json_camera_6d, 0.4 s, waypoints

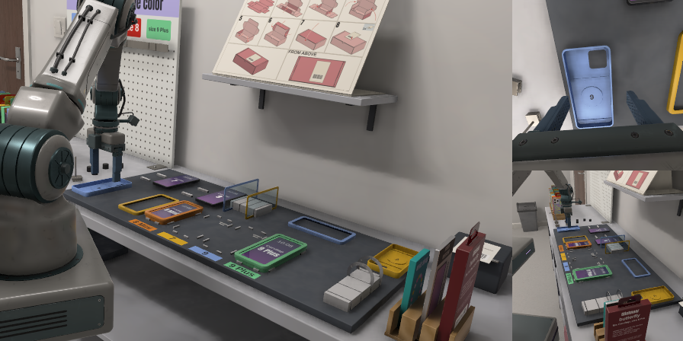R -419 8 1334, -9 96 26, 79 23 -57, 87. Base. Camera 1223, 9 -96 -26
{"arm": {"position": [-0.419, 0.008, 1.334], "rotation": [0.608, -0.155, 0.779, 0.789, 0.230, -0.570], "gripper": 0.087}, "base": [0.000, 0.000, 0.000]}

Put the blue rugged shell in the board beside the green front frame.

{"arm": {"position": [-0.428, 0.005, 1.340], "rotation": [0.608, -0.157, 0.779, 0.789, 0.234, -0.569], "gripper": 0.087}, "base": [0.000, 0.000, -0.001]}
